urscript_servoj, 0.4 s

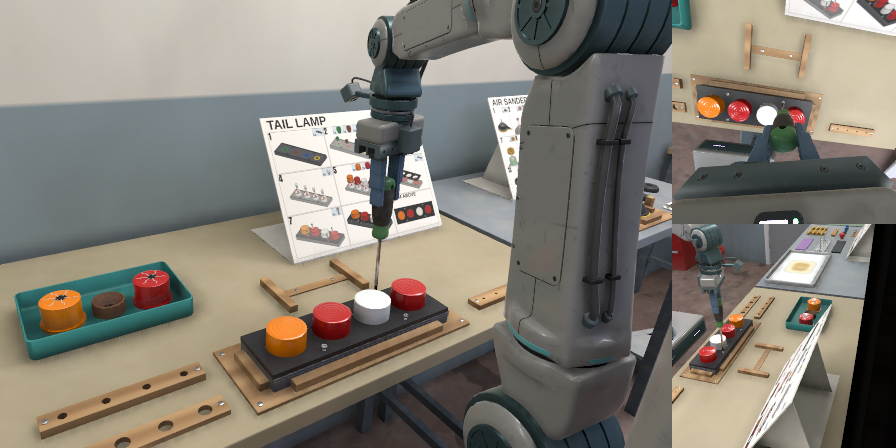R joints 8 3 -10 102 0 74 -31, 449 -122 1079, 0 -1 -100, 24 -97 1, 31. Torso joints 430. Base. Camera -117 388 1351, 74 -55 -40, -57 -82 6
servoj([0.1374, 0.0555, -0.1667, 1.7812, -0.0040, 1.2999, -0.5448])
rq_move(183)
set_torso([0.430])
set_base([0.000, 0.000, 0.0000])

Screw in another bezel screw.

servoj([0.1673, 0.0524, -0.1354, 1.7833, 0.0019, 1.2937, -1.5011])
rq_move(205)
set_base([0.000, 0.000, -0.0002])
